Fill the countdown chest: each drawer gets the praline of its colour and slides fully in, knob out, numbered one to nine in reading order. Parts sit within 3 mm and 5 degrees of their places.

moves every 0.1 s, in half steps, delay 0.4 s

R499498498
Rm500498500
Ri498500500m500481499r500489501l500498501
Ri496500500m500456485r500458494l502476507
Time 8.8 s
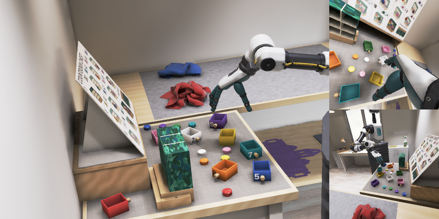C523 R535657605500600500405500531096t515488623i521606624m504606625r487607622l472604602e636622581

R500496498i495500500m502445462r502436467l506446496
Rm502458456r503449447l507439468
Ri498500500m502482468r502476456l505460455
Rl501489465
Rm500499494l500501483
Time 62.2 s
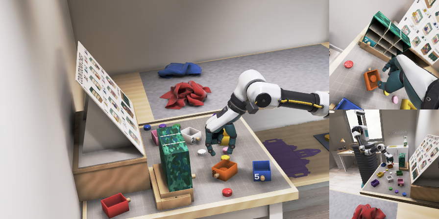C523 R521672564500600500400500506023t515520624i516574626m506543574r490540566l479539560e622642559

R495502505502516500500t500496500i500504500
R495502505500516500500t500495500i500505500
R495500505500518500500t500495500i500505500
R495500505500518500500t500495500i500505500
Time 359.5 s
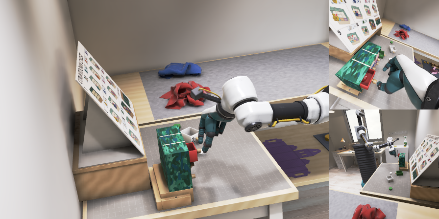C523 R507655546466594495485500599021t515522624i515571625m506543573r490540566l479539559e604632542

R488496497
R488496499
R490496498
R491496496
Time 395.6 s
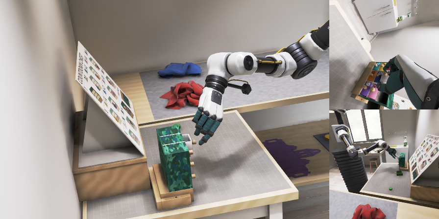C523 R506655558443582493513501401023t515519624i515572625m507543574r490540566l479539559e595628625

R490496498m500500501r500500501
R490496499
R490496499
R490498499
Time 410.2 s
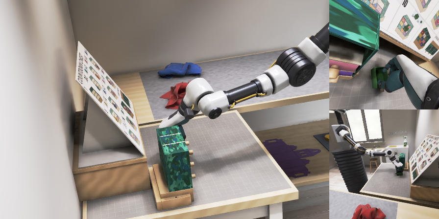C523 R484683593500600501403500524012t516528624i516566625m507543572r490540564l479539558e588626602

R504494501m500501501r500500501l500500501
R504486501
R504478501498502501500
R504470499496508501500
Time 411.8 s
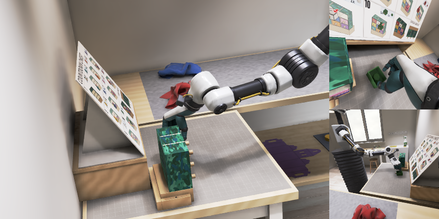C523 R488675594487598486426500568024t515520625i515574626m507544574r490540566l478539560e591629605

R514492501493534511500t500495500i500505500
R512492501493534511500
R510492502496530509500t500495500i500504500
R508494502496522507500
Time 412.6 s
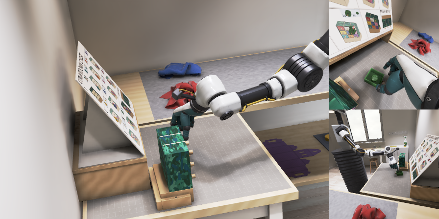C523 R490673595469594487461500592038t515511625i515583626m507544574r490540566l478539560e593631602

hold
hold
hold
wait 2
R502510500
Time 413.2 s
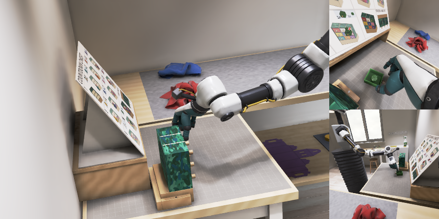C523 R490673595468594487463500593039t515510625i515583626m507544574r490540566l478539560e593631601

R500528500
R502544499
R502546499
R504538499
R502522499
R502508500
hold
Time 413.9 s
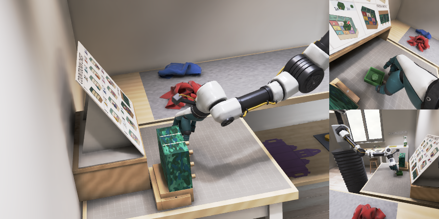C523 R490680595468594487463500593039t515510625i515583626m507544574r490540566l478539560e593631599

hold
Rt500506500i500496500
Ri500491500
Ri500495500
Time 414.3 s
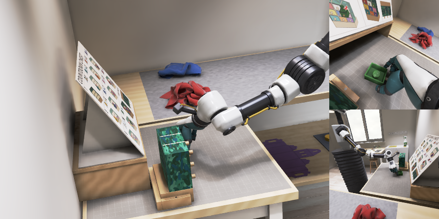C523 R490685595468594487463500593039t515510625i515583626m507544574r490540566l478539560e593631597

Rt500504500i500495500
Ri500495499
Rt501509499i501489498m500499498r500500498l500500498
Rt501516497i502483496m500500497r500500497l501500497
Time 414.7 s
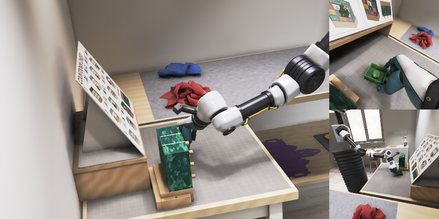C523 R490685595468594487463500593032t515514625i515578626m507544574r490540566l478539560e593631597

Rt501518497i502483497m500500497
Rt501519497i502482497m500500497r500500497l501501497
Rm500500497r500500497
Rm500500497l500500498
Rm500500497r499500497l500500498
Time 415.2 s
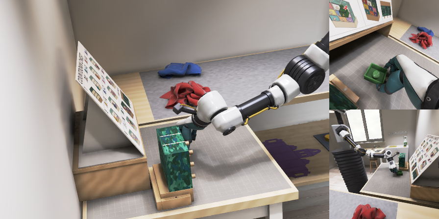C523 R490685595468594487463500593029t515516625i515575625m507544572r491540563l479539557e593631597

Rt501517497i501484496m500500497l500500498
Rt501516498i501485497m500500497r500501497l500501498
R504492499t501514498i501486497m500500497r500501498l500501498
R504484499t501516497r500501498
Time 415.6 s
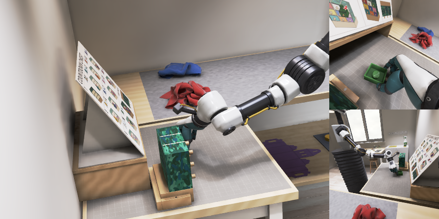C523 R490685595468594487463500593028t515516625i516575626m507544568r490540560l479540554e593631597

R504470499t501515497m500501498r500501499l500501499
R504452499t501515498l500501499
R511440497500502500500t501516497i502484497r500501499
R523438491t501518497i502483497r499501499
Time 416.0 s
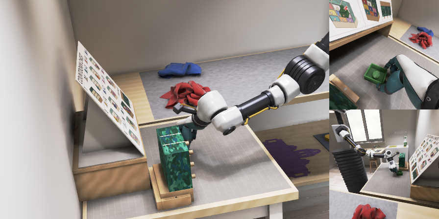C523 R490684595468594487463500593029t515516625i515575625m507544564r490541557l478541552e593631598

R535444482500504502500
R550454473500504502500
R563460464498506501500t501517497r500501500
R570464460497506503500t501516498i502484497
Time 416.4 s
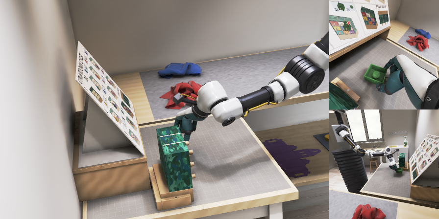C523 R492674594468594488464500593029t515516624i515575625m507545563r490542556l478542551e594632601

R572460452499508504500t501515498i502485497
R568456443499508504500
R557452436499508504500t501514498i501486497
R546452433499508504500t501515497
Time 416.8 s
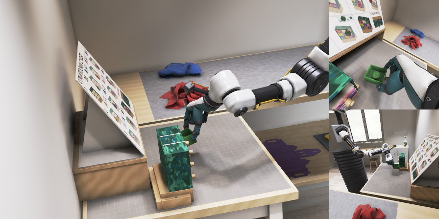C523 R503666588465593488467500595029t515516624i515575626m507545563r490543556l478542551e601637602

R531456442499508504500t501516497i501485497
R521468456500506502500t501517497i502484497
R513480474500504502500t501518497i502483496
R507490489
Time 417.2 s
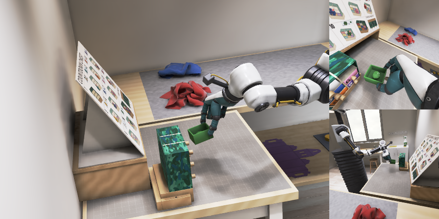C523 R516656574462592489474500596029t515516624i515575625m507545563r490543556l478542551e606640592

hold
hold
hold
hold
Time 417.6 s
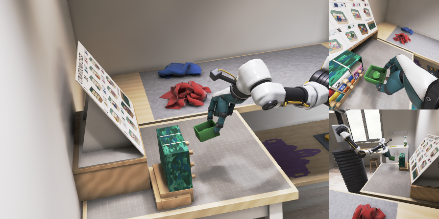C523 R517653569460591490476500597029t515516624i515574625m507545563r490543556l478542551e607640585

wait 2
R500500500498498510500
R494502500495496521500
R489506501492494531500
R487506501491494535500
R487506501491494535500
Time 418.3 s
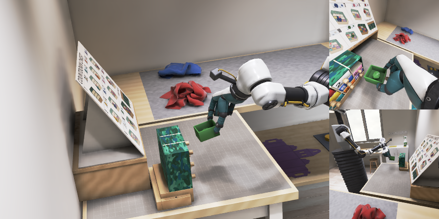C523 R517653569460591490476500597029t515516624i515574625m507545563r490543556l478542551e608640586

R485506500492494531500
R481506501494494523500
R480504499497494514500
R480502499
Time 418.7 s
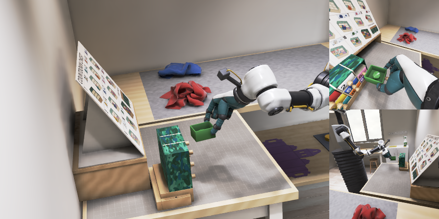C523 R514654569442580484472500596029t515516624i514574625m507545563r490543556l478542551e614644592

R484500498
R490500499
R496502501
R499504504
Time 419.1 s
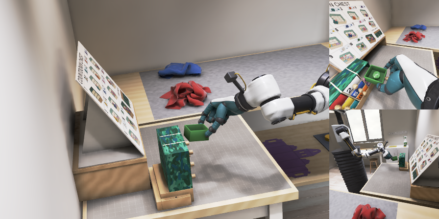C523 R509656569433571478468499595029t515516624i514574625m507545563r490543556l478542551e615645595

R499504506
R499502504
R498498500
R497494497500504498500
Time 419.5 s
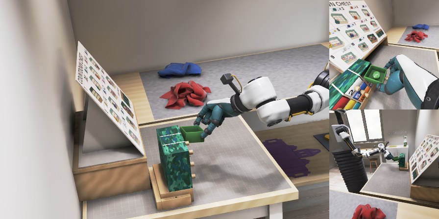C523 R507657569433571478468499595029t515516624i514574625m507545563r490543556l478542551e614644595

R493490494502506492500
R490486489504510484500
R489482487505514479500
R484480483505518479500
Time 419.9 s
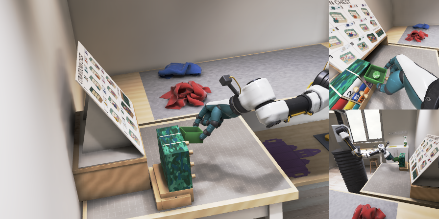C523 R506657570433571478468499595029t515516624i515574625m507545563r490543556l478542551e613644595

R484482483505518479500
R490486489503514486500
hold
R504496501
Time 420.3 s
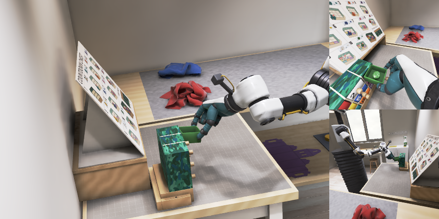C523 R504655568440578485476500597029t514516624i515574625m507545563r490543556l478542551e606639586

hold
hold
R497494497
R489494495502502499500
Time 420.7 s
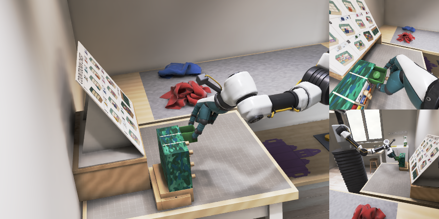C523 R502654567445583492484499599029t515516624i515574625m507545563r490543556l478542551e602635581

R485494494
R483496494t500518497i503483497
R483496496
R482494498t500514498i502487498
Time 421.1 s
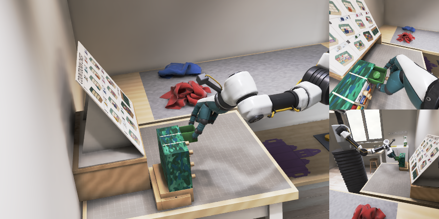C523 R501654566445583492484499599029t515516624i515574625m507545563r490543556l478542551e601634580

R488494497t501504499i500495499
Rt501498500i499501500
Rt500496500i499503500
R504496499t500495500i500504500
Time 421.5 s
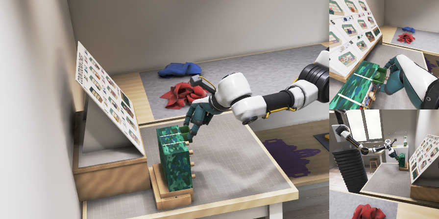C523 R497654566446584493485498599029t514516624i516575625m507545563r490543556l478542551e597631578

Rt500494500i500507500m500499505r500498503l501498502
Rt500498500i500505500m500499506r500499503l500499503
Ri500503500m500500506r500498507l501498506
R506496501m500500506r500500504l500499503
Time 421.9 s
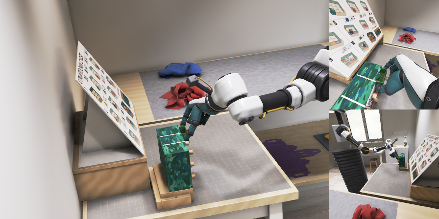C523 R496654565446584493485498599033t515513624i515578625m507545563r490543556l478542551e597630578

R520496503m499500505r500499503l501498503
R534496504r500500502l501499503
R544496505m500500502
R542496506t500501500i500499500r500499503
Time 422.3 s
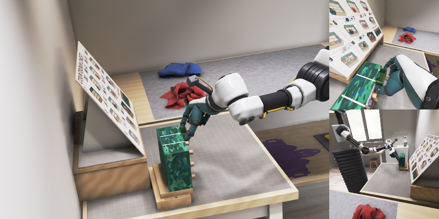C523 R496654565446584493484498599039t514510624i515583625m507544569r490541561l478540556e597630578

R527498507499500496500t501506500i501494500r500499501
R508498508500500492500t500505500i500496500r500500502
R499496512501500488500t501505500i501495500r500500501
R499498514502502484500t500503500i500497500
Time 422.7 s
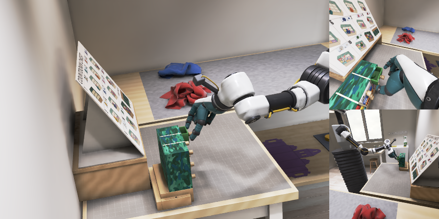C523 R503654566445583493484498599038t514510624i515583625m506544574r490541564l479539559e602635580

R499496514502502484500i500496500
R499496514502500484500t500508499i500491499m500500498r500500497l500501498
R500496516502500484500t500500501i500499500m500500501r500501500l500501500
R498496516502500484500t500505500i500494499m500500499r500500499
